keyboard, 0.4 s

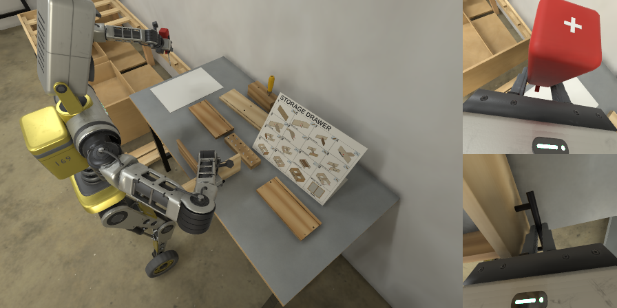R -85 945 528, 0 100 0, 57 0 -82, 11. L -359 798 1321, 11 71 70, 99 1 -17, 42. Base. Camera 1001, 0 80 60, 100 0 0

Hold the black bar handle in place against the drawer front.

R> x11 L> d56 f2 s92 k2 e9 x40
